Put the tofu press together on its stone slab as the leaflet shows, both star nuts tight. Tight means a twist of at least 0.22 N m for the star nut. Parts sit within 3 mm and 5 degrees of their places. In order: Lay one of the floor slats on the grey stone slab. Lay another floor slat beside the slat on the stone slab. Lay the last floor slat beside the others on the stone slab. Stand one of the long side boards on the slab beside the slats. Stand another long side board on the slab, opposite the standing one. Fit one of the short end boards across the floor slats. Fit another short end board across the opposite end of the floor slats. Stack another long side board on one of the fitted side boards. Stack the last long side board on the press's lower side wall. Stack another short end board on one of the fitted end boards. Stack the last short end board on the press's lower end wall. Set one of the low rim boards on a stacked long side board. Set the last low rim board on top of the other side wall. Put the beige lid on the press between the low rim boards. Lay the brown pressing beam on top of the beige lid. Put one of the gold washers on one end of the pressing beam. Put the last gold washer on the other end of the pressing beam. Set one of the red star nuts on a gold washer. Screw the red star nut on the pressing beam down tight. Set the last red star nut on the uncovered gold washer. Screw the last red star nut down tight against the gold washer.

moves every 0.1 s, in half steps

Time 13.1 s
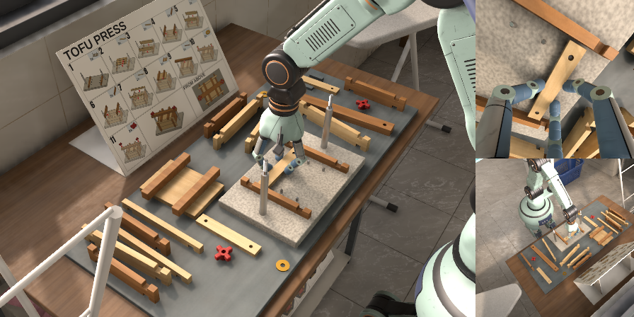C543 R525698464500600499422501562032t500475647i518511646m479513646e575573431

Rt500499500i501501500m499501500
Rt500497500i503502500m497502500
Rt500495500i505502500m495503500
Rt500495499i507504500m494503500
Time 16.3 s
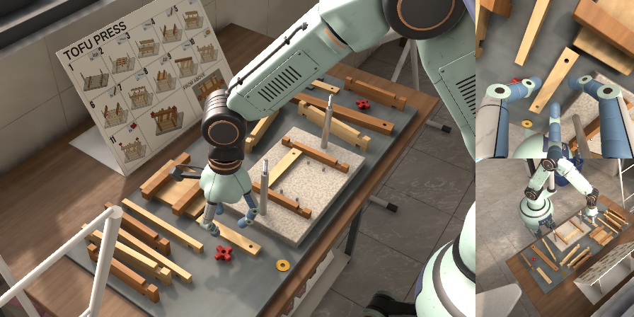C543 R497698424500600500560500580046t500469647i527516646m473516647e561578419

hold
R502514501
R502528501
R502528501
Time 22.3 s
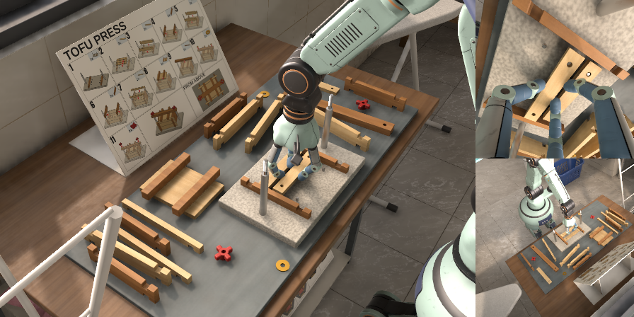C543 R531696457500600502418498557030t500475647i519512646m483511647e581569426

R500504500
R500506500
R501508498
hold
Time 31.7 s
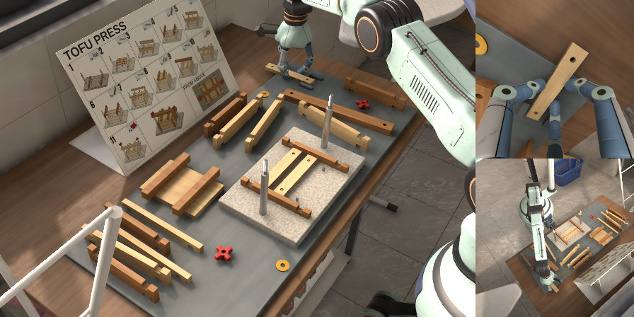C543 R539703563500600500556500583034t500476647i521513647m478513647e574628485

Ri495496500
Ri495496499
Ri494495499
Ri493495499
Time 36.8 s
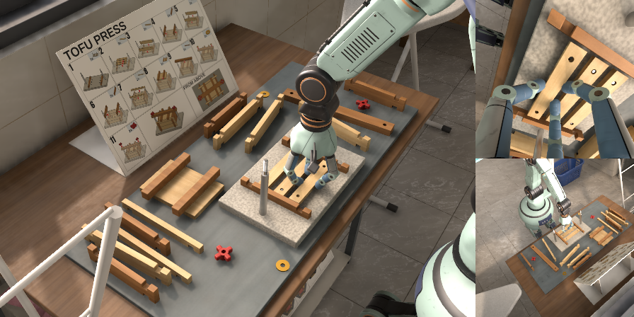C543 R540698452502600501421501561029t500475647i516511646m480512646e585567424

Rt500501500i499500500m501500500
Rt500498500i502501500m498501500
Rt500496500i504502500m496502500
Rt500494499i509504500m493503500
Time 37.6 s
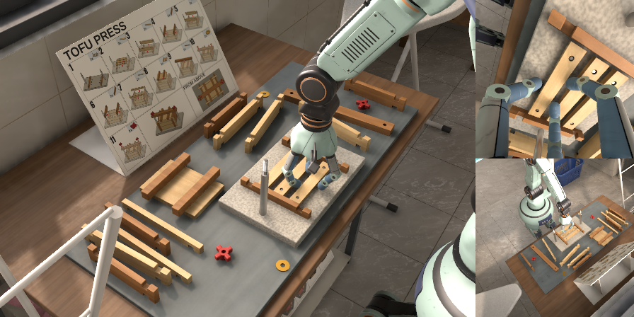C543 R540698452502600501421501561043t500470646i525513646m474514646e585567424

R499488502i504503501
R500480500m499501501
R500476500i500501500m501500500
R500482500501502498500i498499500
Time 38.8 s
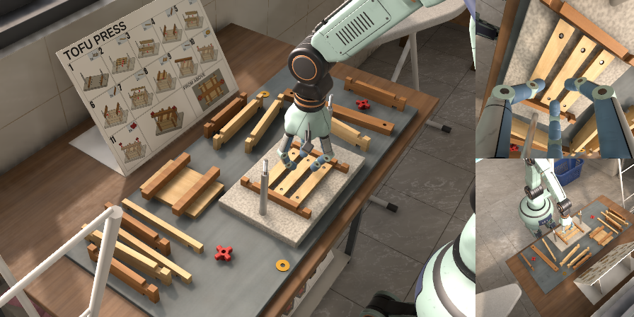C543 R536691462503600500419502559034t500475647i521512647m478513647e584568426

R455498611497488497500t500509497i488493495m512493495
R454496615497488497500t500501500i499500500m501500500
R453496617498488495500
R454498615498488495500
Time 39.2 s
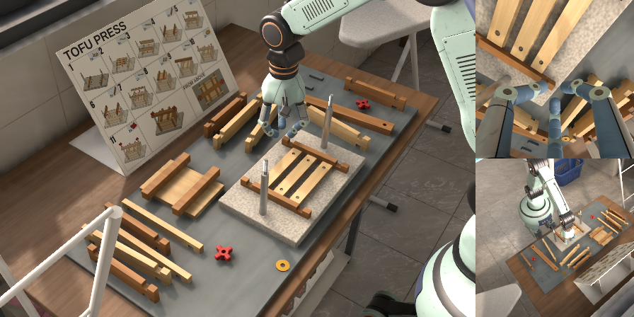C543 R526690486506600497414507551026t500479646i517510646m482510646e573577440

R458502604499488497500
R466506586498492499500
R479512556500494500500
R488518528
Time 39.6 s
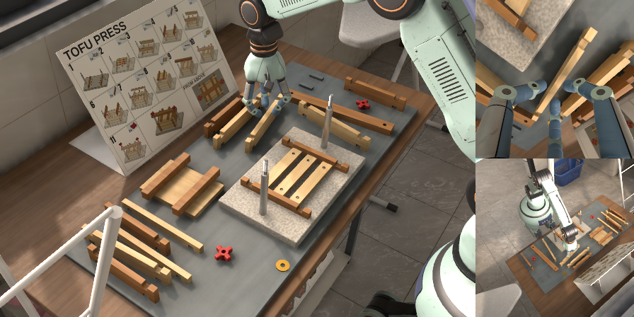C543 R519692505508600495411510545030t500477646i519511646m480512646e566589451

R495512507i501500500
R500504500
hold
hold
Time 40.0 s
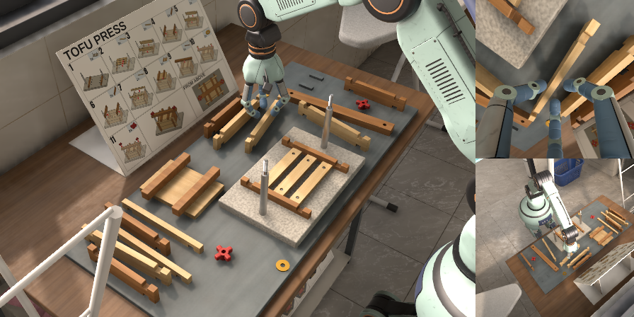C543 R519693506508600496411509545030t500477646i520511646m480512646e565590452

R497512497
R495522496
R497524497
R500520500
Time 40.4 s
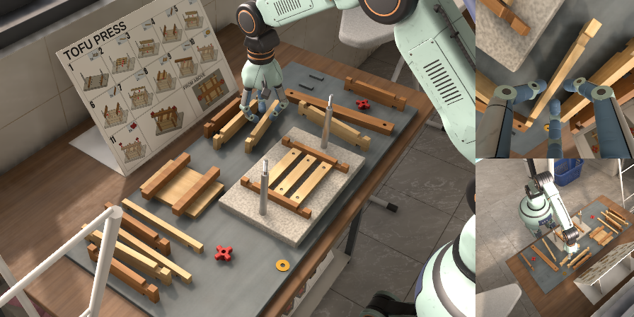C543 R518697505508600496411509545030t500477646i520511646m480512646e564591453

hold
hold
R500500500
hold
R500500500499500497500t500505500i496498500m504498500
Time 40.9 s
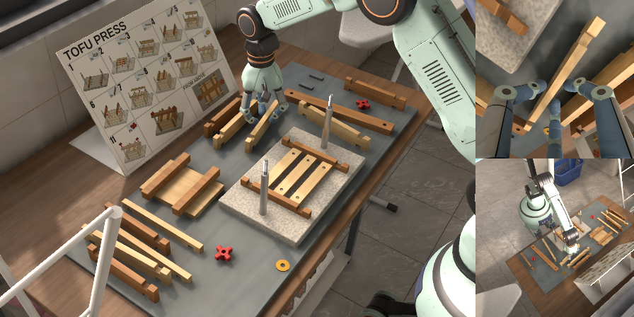C543 R518698505508600496411509545030t500477646i520511646m480512646e564592453

hold
R500500500500500500500t500505500i496498500m504497500
Rt500504500i496498500m504497500
Ri496498500m504497500
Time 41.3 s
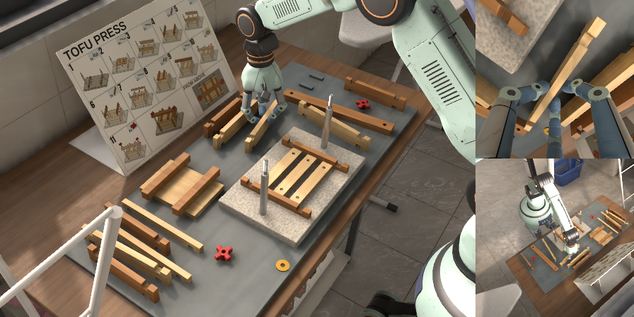C543 R518698505509600495411510545020t500483647i516509647m484509647e564592453

Rt500505498i494496497m506496497
Rt500514492i483490489m517490489
Rt500521487i477486482m523486482
R500498500t500519490i482488487m518488487
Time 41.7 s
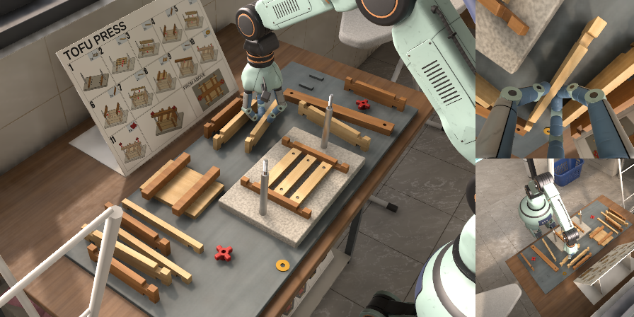C543 R518698505509600495411510545007t500485646i506508642m494508642e564592453

R499482496t500520489i485487489m515487488
R500466487t500522488i483486486m518485486
R501460454
R503460417t500521488i483486486m517486486
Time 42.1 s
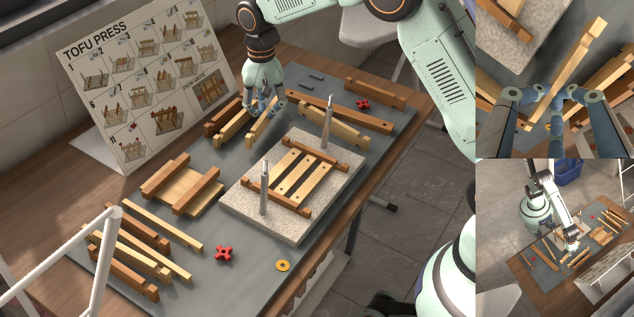C543 R518692501508600496411509545007t500485646i506508642m495508642e566588449

R504464389500506500500t500520489i484487488m516486487
R503468380500512500500t500519490i486487489m514487489
R504474383498518499500t500518490i487488489m513488489
R504484402497522501500t500517491i488489490m512488490
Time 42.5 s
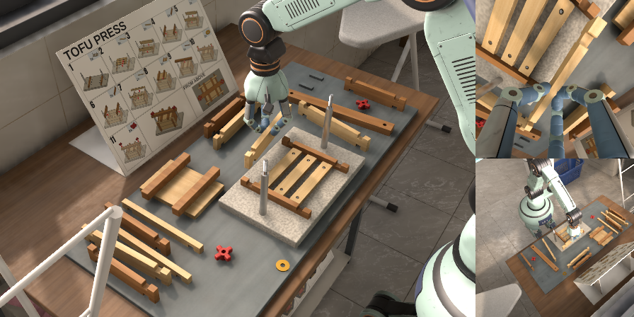C543 R519686476508600496415509552007t500485646i506508642m495508643e572576435

R504500434497518501500t500516491i489489491m511489491
R501514466498510499500t500516492i489489492
R500514487i490490492m511489492
Rt500515492m510490492
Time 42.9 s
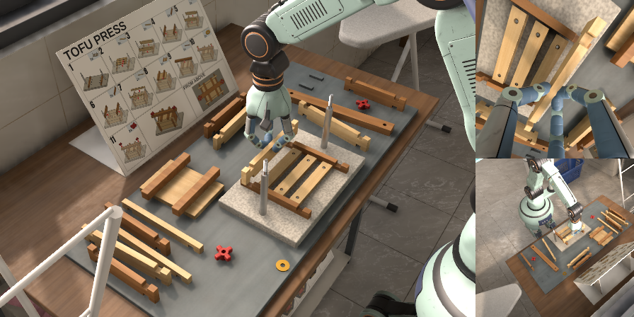C543 R520687467507600495420509559007t500485646i506508643m495508643e574574432

hold
Ri491490493m509490493
Rt500514493i491491493
R502504501502502501500
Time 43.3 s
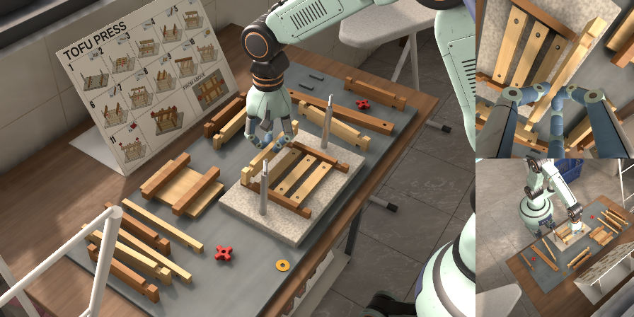C543 R520687467507600494420509559007t500485646i506508643m494508643e574574432

R504508499
R505510498m509491493
R503510499502500501500i492491494
R500510500
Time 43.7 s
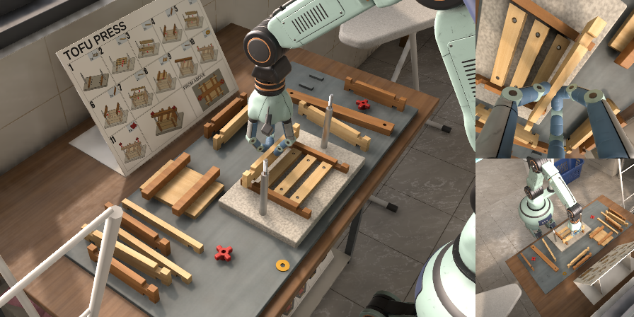C543 R520689467507600496420508560007t500485646i506508643m494508643e574574432

R500508500m508491494
R500508500
R500510500
R500510500
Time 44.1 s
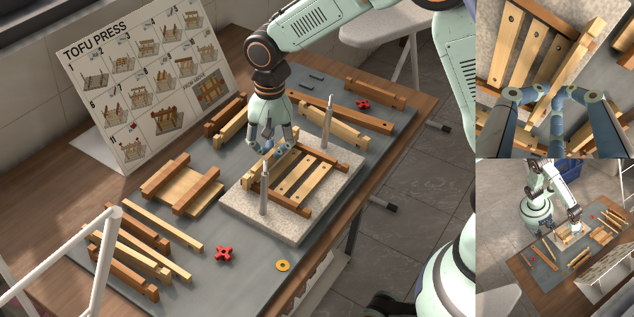C543 R520691467507600496420508560007t500485646i506508643m494508643e573575432

R500510500
R500508500t500513493
R500508500
R500508500
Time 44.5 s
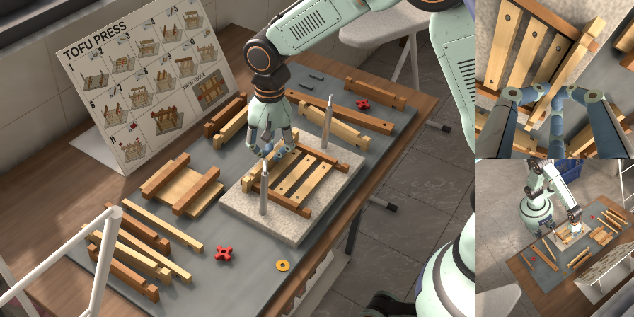C543 R520693467507600496420508560007t500485646i506507643m494507643e572575433

Rt500514493
hold
Rm509491493
hold
Rt500509496i494494496m506494496
Rt500502499i499499499m501499499
Rt500498500i501501500m499501500
Rt500497500i503502500m497502500
Rt500494500i506503501m494503501
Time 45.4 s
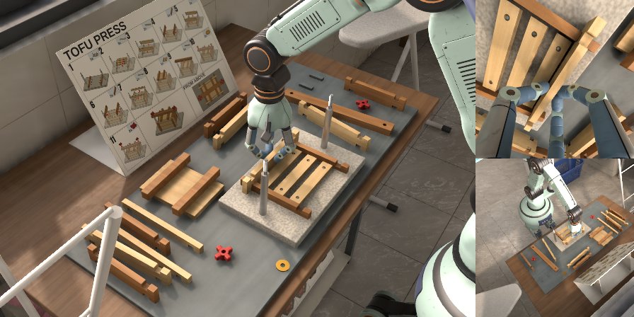C543 R520694467507600496420508560013t500482646i508509643m492509643e572575433

Rt500494500i508502502m491503502
Rt500496500i509502503m491502503
Ri507501502m493501502
R499496502i505501501m495500501
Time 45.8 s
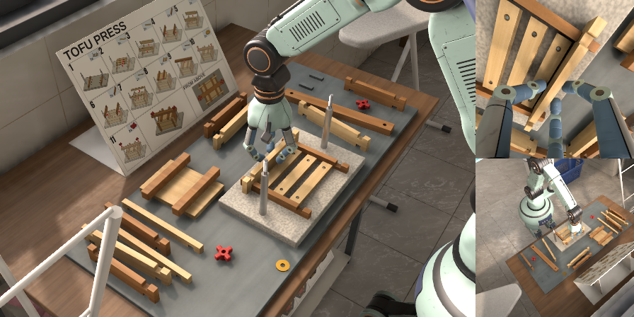C543 R520694467507600496420508560027t500477646i517511646m483511646e572575433

R499482502500502500500i503501501m497500501
R500470513500510500500
R499472540500524500500i501500501
R499480570500540500500m499500500
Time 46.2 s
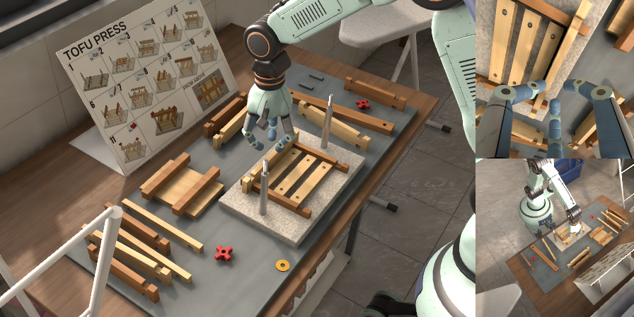C543 R520688473506600495429508570030t500477646i520512647m480511647e573575433

R501492589498556499500
R506500599498566499500
R515504598500570500500
R526504589502570501500
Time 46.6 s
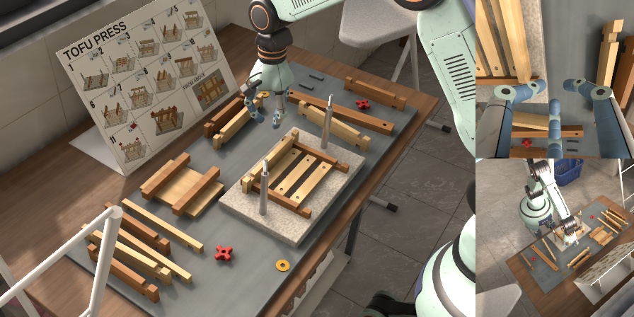C543 R522688493503600492471509595031t500477646i520512647m480511646e571580443

R542502574502568501500
R557502556500566500500
R571502539500568500500
R584502525502570501500
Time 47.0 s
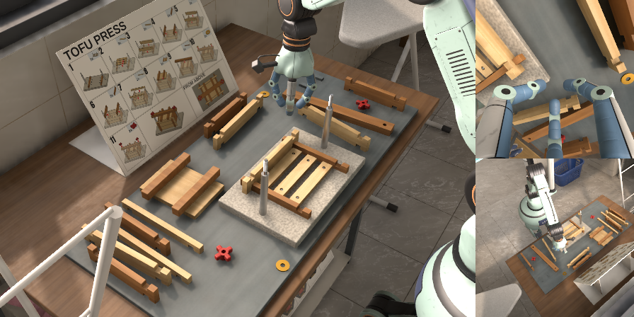C543 R536689504498600491522509597031t500477646i520512647m480511646e576581449

R594502509502568501500
R600502499500566500500
R594506492500558500500
R579512491501548498500
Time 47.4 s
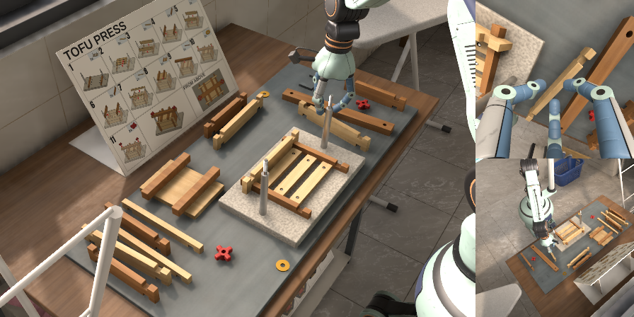C543 R556690504494600493564509576031t500477646i520512647m480511646e585575445

R549518494499528497500
R525518496499512497500
R507512498501504498500
hold
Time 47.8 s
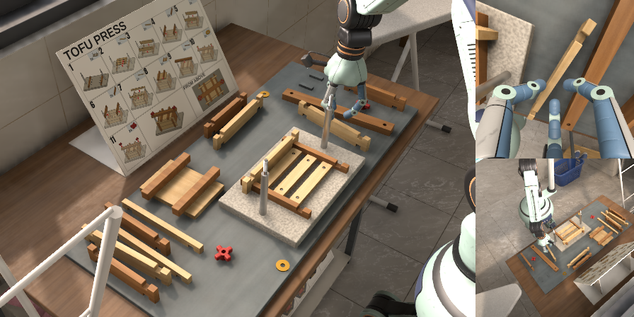C543 R561693503494600494572509569031t500477646i520512647m480511646e587574445

R500500500500500500500
hold
hold
R497514501
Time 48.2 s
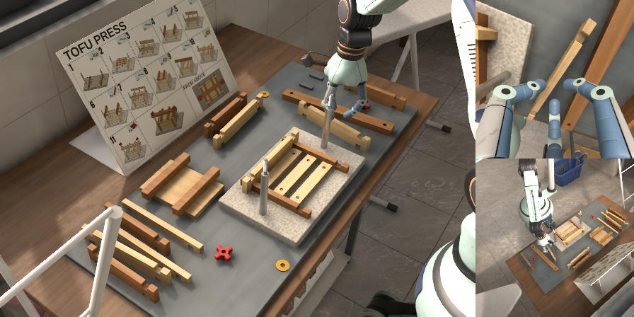C543 R561693503494600494572509569031t500477646i520512647m480511646e587574445

R496526501
R496526499
R498522499
hold
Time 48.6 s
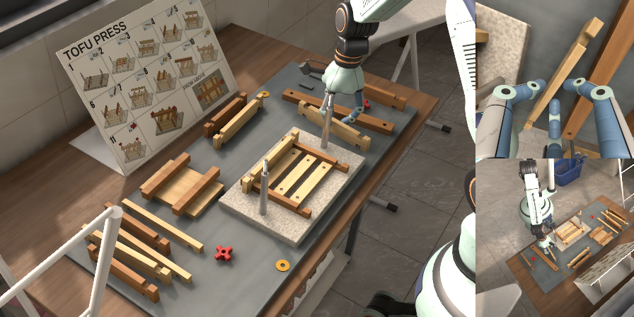C543 R560698503494600493572509569031t500477646i520512647m480511646e586576448

R501504498
hold
hold
Rt500504500i495497500m504498500
hold
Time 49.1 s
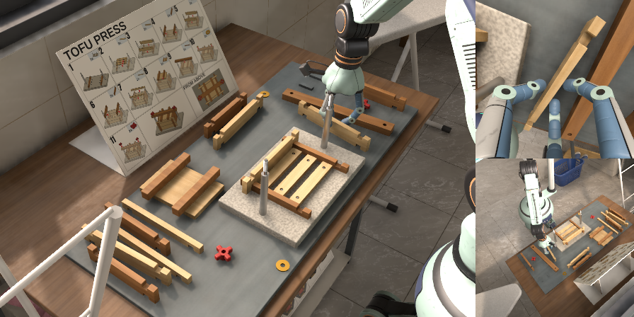C543 R561698503494600493572509569029t500478646i519511647m480511646e586576448

Rt500504500i495497500m504498500
Rt500504500i496497500m504498500
Rt500504500i497498500m504498500
Rt500504499i494496497m505497498
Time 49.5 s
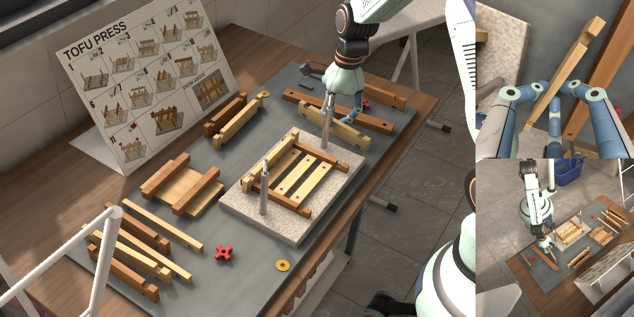C543 R560698503494600493572509569018t500482647i514508647m485509647e586576448

Rt500513493i482490489m516490490
Rt500521488i474484481m524485482
R500496500t500519489i482487486m518488487
R500480500499496502500t500519490i485487488m516488488
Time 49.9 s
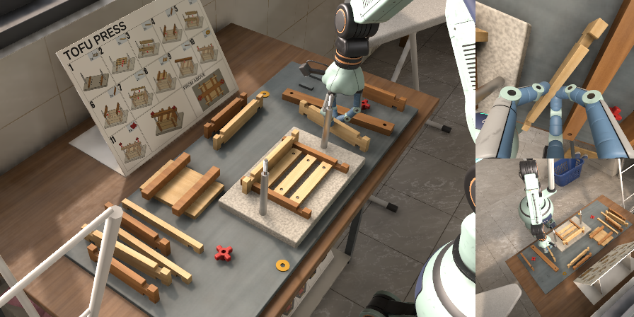C543 R560698503494600493572509569006t500484646i504507643m493506643e586576448

R500458500499492502500t500518491m515489490
R499424497500480500500t500517491i486488489
R496398494501466498500m514489490
R494384485500454500500t500516492i487489490m513490491
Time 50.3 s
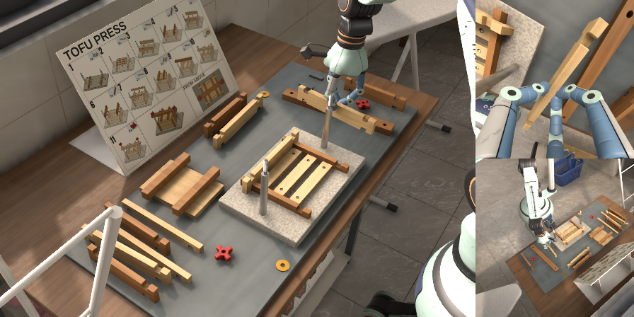C543 R560683502495600493560509580006t500484646i505507643m493507643e589571440

R492382474500448500500t500515492i488489490m512490491
R487386457500444500500t500515493i489489492m511491492
R480398440498442499500t500514493i489490492
R473416419499438497500
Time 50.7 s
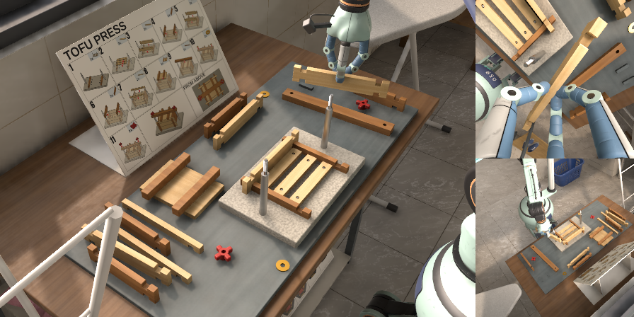C543 R558659493498600492523509597007t500484646i505507643m493506643e594565426

R466440402498436499500i490490492m510492493
R465470388498436499500t500514493
R465498382498436499500t500513494i491491493m509492494
R465528386498436499500
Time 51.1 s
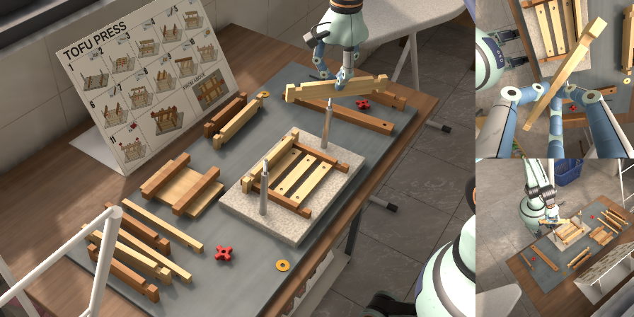C543 R550651470502600492476508597007t500484646i505507643m493506643e602561412

R468554396497438501500
R474582415497442501500
R480602434499444502500t500512494i492492494m508493494
R487610457499450502500
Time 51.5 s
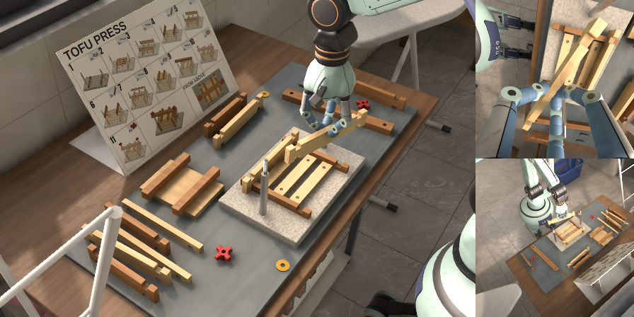C543 R545667452506600494436508577007t500484646i505507643m493506643e602561413

R493608477497458501500m507493495
R498588489497470501500
R499556496499484502500
R501528496
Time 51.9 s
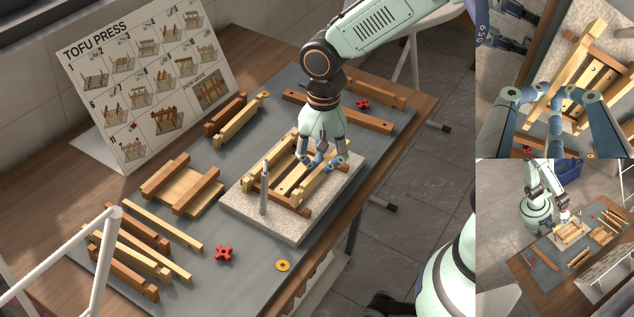C543 R544686449507600494420509560007t500484646i505507643m493506643e593564419

R501508498
hold
Ri493492495
R500500500500498500500
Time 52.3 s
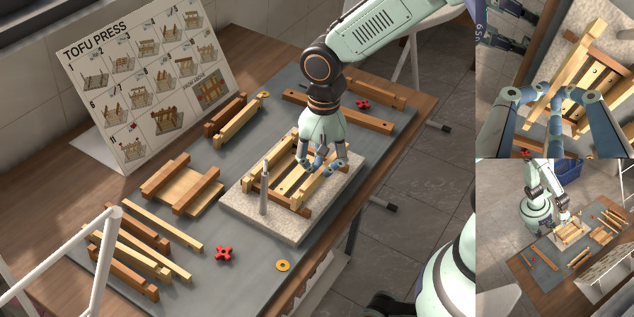C543 R544687449506600495420508560007t500484646i505507644m493506643e592564419

R502504501
R504508501501496498500
R504510499501496498500
R503510499
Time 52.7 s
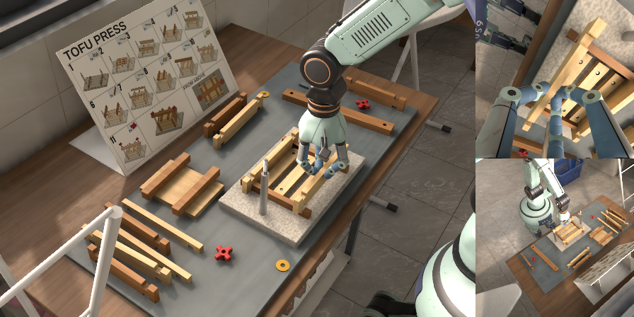C543 R545689449507600495419509558007t500484646i505507644m493506643e591564420

R500508500500498500500
R500508500
R500510500
R500510500
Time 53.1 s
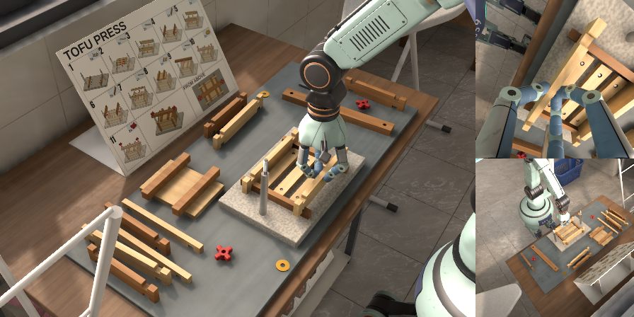C543 R545691449507600495418509557007t500484646i505507644m493506643e590565420

R500508500
R500508500
R500510500
R500510500
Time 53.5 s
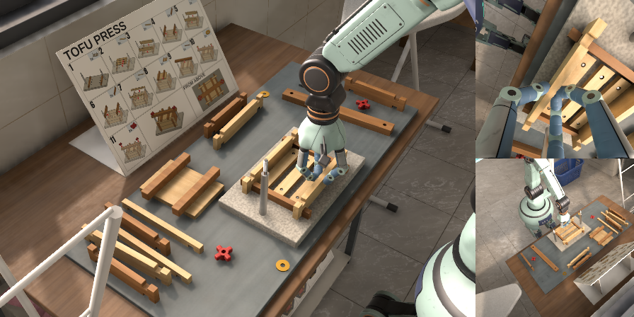C543 R545693449507600495418509557007t500484646i505507644m493506643e589565421

R500508500
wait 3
Rt500507497i495495497m504496497
Rt500502499i499499499m501499499
Rt500498500i501501500m499501500
Rt500497500i503502500m497502500
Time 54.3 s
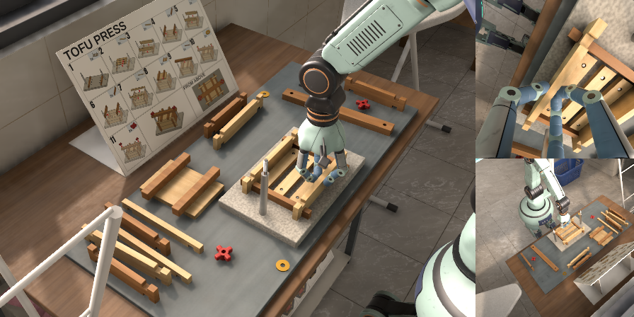C543 R545694449507600495418509557010t500482646i506507644m492507644e588566422

Rt500494500i508504501m494503501
Rt500493500i511504502m492503502
Rt500497500i510503502m492503502
Ri507501502m494502502
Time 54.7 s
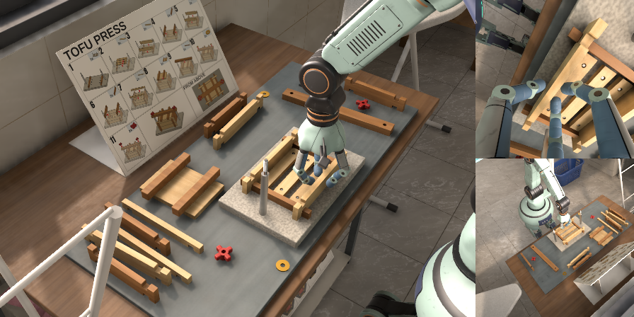C543 R545694449507600495418509557026t500475646i515511645m485510645e588566422

R499494502i504500501m496501501
R499472504m497501501
R490454511i502500500
R467452535
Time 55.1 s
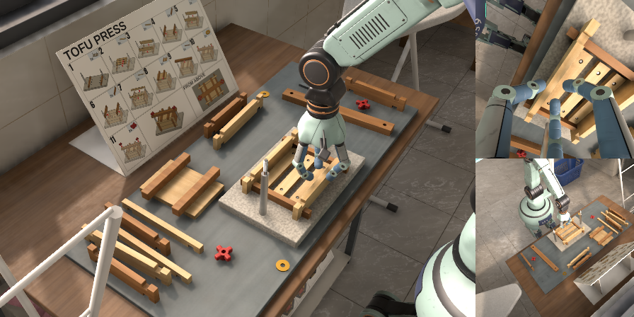C543 R544688450507600495418508557030t500476646i519511646m481512646e591564420

R445462561
R424480584
R414494595
R413502599
